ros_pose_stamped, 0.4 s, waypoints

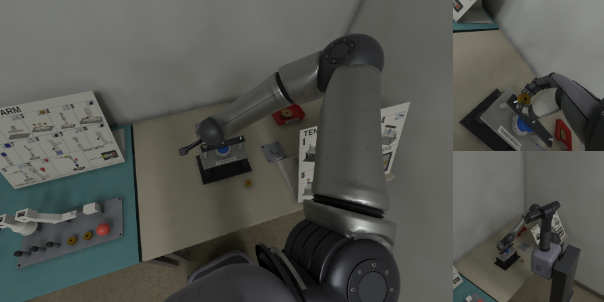R 502 -117 186, 0 0 -100, 100 -8 0, 18, tips 13 25 104, 20 55 105, 5 55 105, -8 36 47. Base. Head -24 57. Camera 114 -30 744, 49 -22 -84, -41 -91 0
pose: {position: {x: 0.5017, y: -0.1169, z: 0.1860}, orientation: {x: -0.734, y: -0.679, z: 0.000, w: 0.002}}
gripper: {position: 0.0177}
thumb: {thumb_x: 0.0129, thumb_y: 0.0247, thumb_z: 0.1039}
index: {index_x: 0.0200, index_y: 0.0546, index_z: 0.1048}
middle: {middle_x: 0.0047, middle_y: 0.0554, middle_z: 0.1046}
ring: {ring_x: -0.0083, ring_y: 0.0357, ring_z: 0.0471}
base: {forward: 0.0000, left: 0.0000, turn_left: 0.000}
head: {pan: -0.419, tilt: 1.002}

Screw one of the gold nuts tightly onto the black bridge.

pose: {position: {x: 0.5017, y: -0.1166, z: 0.1764}, orientation: {x: -0.734, y: -0.679, z: -0.001, w: 0.002}}
gripper: {position: 0.0030}
thumb: {thumb_x: 0.0142, thumb_y: 0.0383, thumb_z: 0.0995}
index: {index_x: 0.0189, index_y: 0.0487, index_z: 0.1031}
middle: {middle_x: 0.0046, middle_y: 0.0484, middle_z: 0.1017}
ring: {ring_x: -0.0082, ring_y: 0.0358, ring_z: 0.0470}
base: {forward: 0.0000, left: -0.0001, turn_left: 0.000}
head: {pan: -0.419, tilt: 0.999}
